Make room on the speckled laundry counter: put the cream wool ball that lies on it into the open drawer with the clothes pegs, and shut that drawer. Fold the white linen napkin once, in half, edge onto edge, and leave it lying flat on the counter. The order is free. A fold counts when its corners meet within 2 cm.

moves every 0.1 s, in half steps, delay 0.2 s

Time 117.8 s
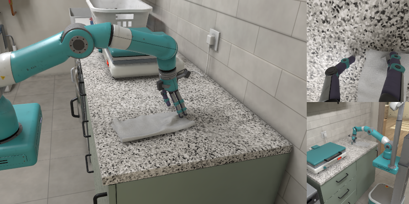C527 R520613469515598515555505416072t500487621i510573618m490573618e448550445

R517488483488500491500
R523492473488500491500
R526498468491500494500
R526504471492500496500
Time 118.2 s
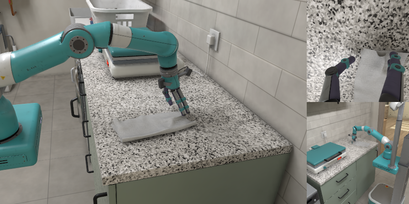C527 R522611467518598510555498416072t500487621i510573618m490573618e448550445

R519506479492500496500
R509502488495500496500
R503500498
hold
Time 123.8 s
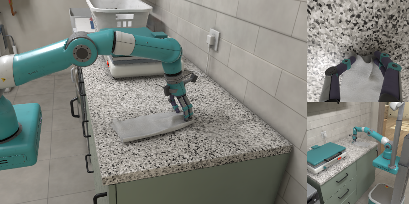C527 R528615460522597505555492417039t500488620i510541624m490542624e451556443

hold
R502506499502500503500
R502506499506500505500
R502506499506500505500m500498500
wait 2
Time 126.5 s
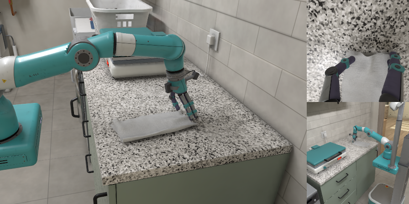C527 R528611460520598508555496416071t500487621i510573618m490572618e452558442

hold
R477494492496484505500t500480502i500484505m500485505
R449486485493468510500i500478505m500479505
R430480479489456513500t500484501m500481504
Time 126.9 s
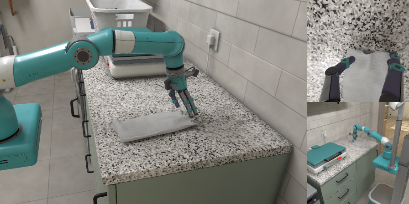C527 R527609460519598508555496416071t500487621i510573618m490572618e452558442

R423480477488452514500t500489500i500487501m500486501
R422484475488450514500i500488500m500488500
R422486475489448513500i500489500m500489500
R419490475491446512500t500500499i500489500m500489500
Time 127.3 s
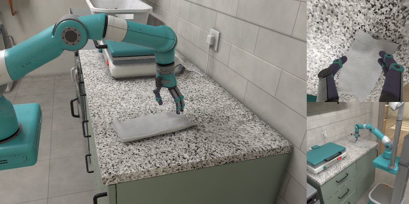C527 R514606456510599505577496436069t500467623i510551623m490551623e444542440

R421496474493446508500t500503500i500489500m500488500
R424502474496446505500t500501500i500495500m500500499
R424504474498446504500t500504500i500494500m500494500
R424506471497446502500t500496500i500497500m500497500
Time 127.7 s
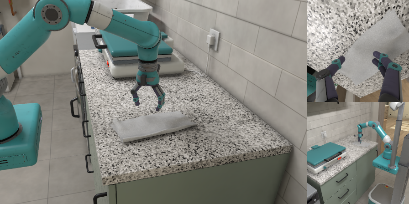C527 R497604450502600501596498471059t500464622i510538623m490537623e434528438

R425508473498448501500t500501500i500499500m500498500
R435508476500454503500t500516497i500488498m500489499
R449508481500462503500t500503500i500498500m500498500
R470506490498478501500t500510498i500491499m500491499
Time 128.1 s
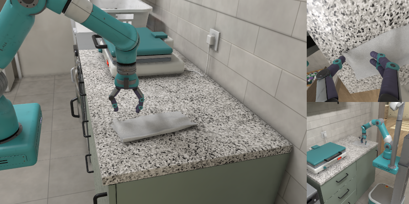C527 R481605445501600500599499510055t500464622i510534623m490534623e422519435

R489502496t500494501i500504501m500503501
Rm500503500
R502500499501500502500
R500500500i500502500m500502500
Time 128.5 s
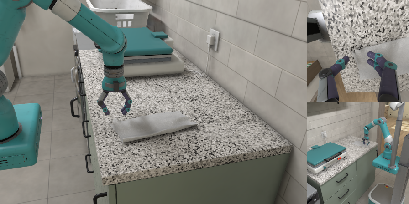C527 R473606442500600500596500528039t500474621i510527623m490527623e417516433

hold
R501500502t500496500i500504500m500504500
R504500502500500497500t500488500i500512500m500512500
R507502502t500480500i500520500m500520500
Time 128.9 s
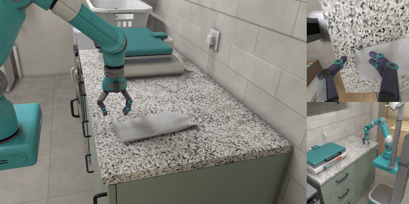C527 R473606442500600500596500528049t500468622i510531623m490532623e417516433

R507504502500500497500t500474500i500525500m500525500
R510504503500500497500m500518500
R511504504502500496500i500513499m500513499
R512502503502500496500t500495499
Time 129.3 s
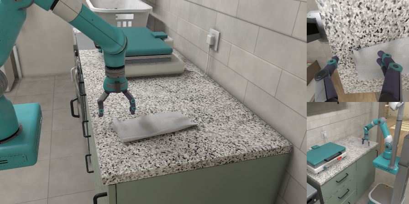C527 R475606442502600500596498528095t500444623i510554624m490554624e418516433

R512502503
R514502505500500497500
R514502505501500494500
R514502505
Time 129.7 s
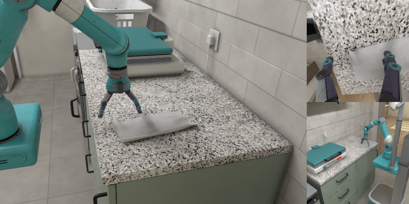C527 R477607443504600501596496528106t500437622i510563623m490563623e419517434

R512502506502500496500
R515502507
R515502507500500497500
R514504505500500497500
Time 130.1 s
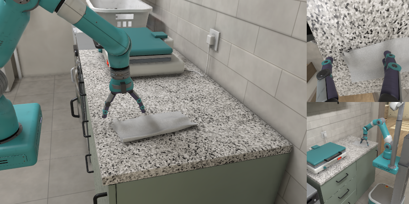C527 R480607445507600502596493528106t500436622i510563623m490563623e420517434

R514502505501500494500
R514502505
R512502506500500497500
R511502504
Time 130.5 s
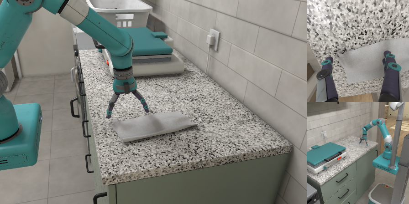C527 R483608446510600503596490528106t500436622i510563623m490563623e422518435

R511502504502500499500
R512502503
R510504503
R506506501
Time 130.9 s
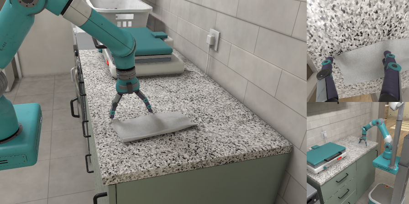C527 R486608447511599503595489528106t500436622i510563623m490563623e423520435

R503508500
R503510500
R500512500
R500514500
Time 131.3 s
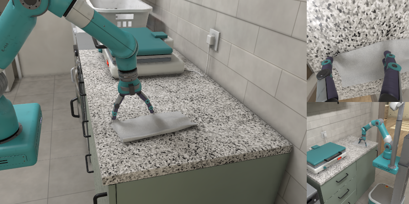C527 R487610447511599503595489528106t500436622i510563623m490563623e425521435

R500512500
R500510500
R497508500
R499506498
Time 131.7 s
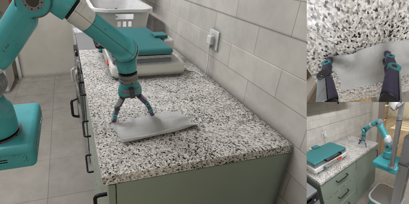C527 R487612447511599503595489528106t500436622i510563623m490563623e426521436

R500504500
hold
hold
R499502498
R496502498
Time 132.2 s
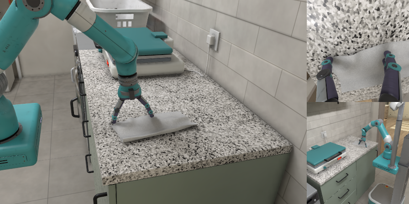C527 R487614447510599503595489528106t500436622i510563623m490563623e426522436

R493500498
R493500498
R493502498
R492502496
R492502496
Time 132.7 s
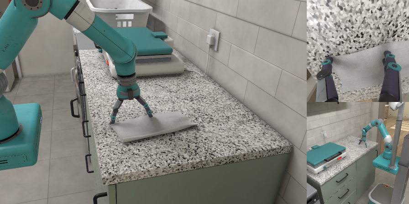C527 R486613447510599503595489528106t500436622i510563623m490563623e426521435

R493502498t500501501
hold
hold
R500502500
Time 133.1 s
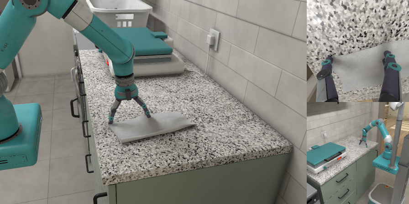C527 R484614446510599503595489528106t500436622i510563623m490563623e425520435

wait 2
R500498500t500499500
R500494500
R500488500
R500484500
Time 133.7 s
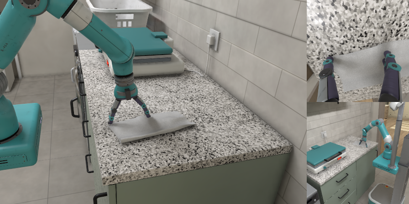C527 R484613446510599503595489528106t500436623i510563623m490563623e424520435

R500480500
R500478500
R500486500
hold
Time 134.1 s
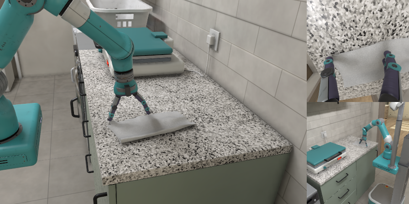C527 R484609446511599503595489528106t500436623i510563623m490563623e423519435

hold
R496500491500518500500t500505499i500496500m500495500
R490498483500536500500t500512499i500488500m500487500
R488498477500544500500t500511499m500488500
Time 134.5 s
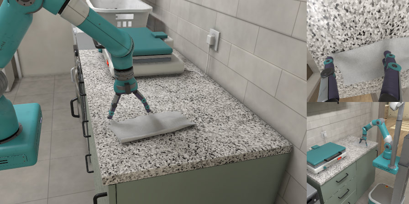C527 R484608446511599503596489526106t500436623i510563623m490563623e422519435

R487500475500546500500t500508500m500497500
R487502475498548501500t500507502i500495501m500494501
R487502475498548501500t500498500i500498500m500498500
R487502475500546500500t500499499
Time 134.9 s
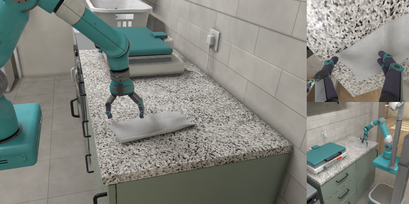C527 R481608441511599500599489494088t500449623i510551623m490552623e420517433

R485502476500546500500t500500498i500499499
R487502475500546500500t500514501i500489501m500489501
R487504475500548500500t500502500i500500499m500500499
R487506475500548500500
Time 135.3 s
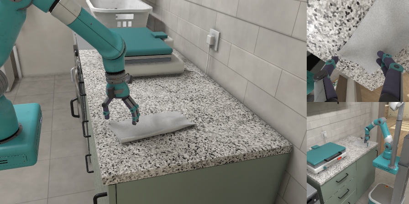C527 R478609436510599496591489460084t500450622i510548623m490549623e418516432

R487506475498546501500i500505499m500505499
R489504478498540501500t500497499
R491504484500532500500
R494502492500518500500
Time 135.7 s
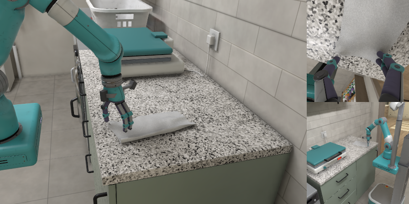C527 R475610430508599492572489432082t500451623i510548623m490548623e417516431

hold
hold
R500502500499500498500t500503500i500499500m500499500
R498506501t500508501i500495501m500495501
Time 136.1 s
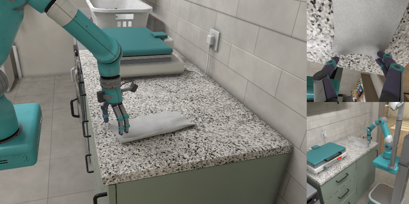C527 R474610429507599492564489424084t500450622i510548623m490549623e417515430

R500508500500500500500t500502500i500497500m500497500
R503510498502500503500t500507501i500494501m500494501
R502512496t500514500i500489501m500489501
R500512497504500502500t500498500i500501500m500501500
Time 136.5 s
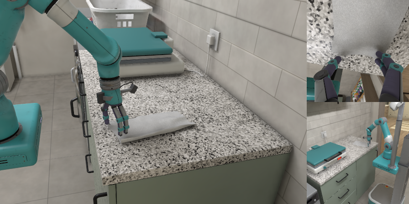C527 R474611429507599491564489424076t500455622i510545623m490545623e417516430

R502510499504500502500
R502508499
R500506500501500502500
R498506501
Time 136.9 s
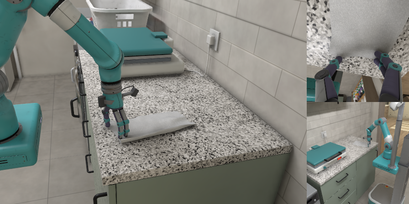C527 R475614428505600494564492424073t500456623i510544624m490544624e420517430

R500506500t500498500
Rt500497500
hold
hold
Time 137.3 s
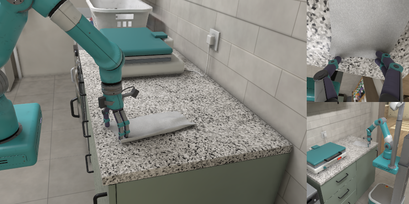C527 R475614428504600495564493423076t500455622i510545623m490545623e420517429

Ri500510500m500510500
hold
Rt500497499
hold
hold
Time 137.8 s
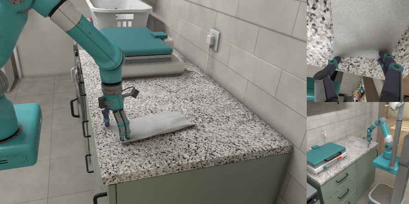C527 R475614428504600495564494423085t500454622i510554624m490554624e420517429

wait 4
R500500500
R500494500
R500490500
R500484500
R501478502
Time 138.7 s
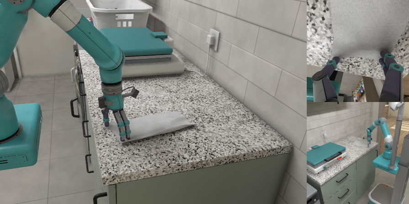C527 R475614428504600495564493423089t500452621i510555624m490555624e420517429

R501472502
R500480500
hold
hold
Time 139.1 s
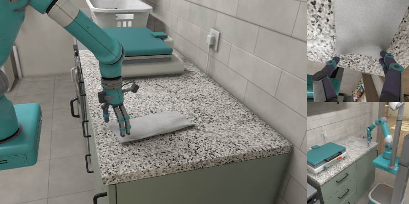C527 R475609428505600494564493423089t500452621i510555624m490555624e418516429

R496476501t500498501i500498500m500498500
R488450501t500487501i500506500m500506500
R481432501t500487501i500508499m500508499
R481424501
